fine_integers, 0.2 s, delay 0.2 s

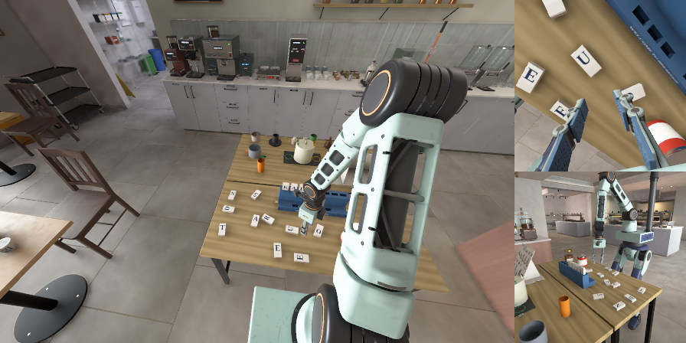R 390 -29 106, 1 -10 -100, 85 -53 6, 47. Base. Camera 0 145 822, 70 9 -71, 13 -99 0
39005,-2911,10633,26675,14824,-561,4699,0,0,0

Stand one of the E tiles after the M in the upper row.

34816,-1150,8863,23879,17237,-2816,4760,4,-18,4
